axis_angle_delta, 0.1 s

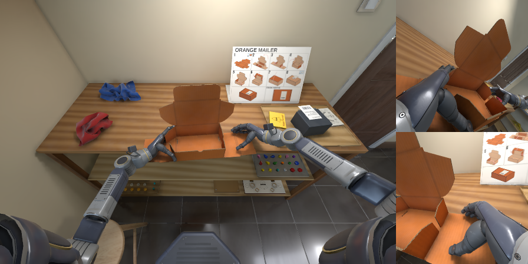R 549 -182 829, -3 72 -70, 100 5 1, 88, tips 15 -5 124, 21 98 125, 4 98 125, -12 101 121, -27 99 105. L 515 85 843, 4 -99 -15, -99 -2 -10, 96, tips 14 36 106, 21 -130 106, 4 -130 108, -13 -131 104, -30 -124 84. Base. Head 0 50. Camera 106 -1 1411, 64 0 -77, 0 -100 0

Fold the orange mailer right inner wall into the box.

right position: -0.9 -0.1 -0.2; rotation: 0.03 0.36 -0.93 1.6; gripper: 8.8; thumb: 0.0 0.0 0.0; index: 0.0 0.0 0.0; middle: 0.0 0.0 0.0; ring: -0.1 -0.3 0.0; little: 0.0 -0.1 0.1
left position: -0.3 -0.2 -1.0; rotation: -0.89 0.41 -0.20 3.9; thumb: 0.0 -0.2 0.2; index: 0.0 0.0 0.1; middle: 0.0 0.0 0.0; little: 0.1 0.0 0.0
base: 0.0 0.0 0.0
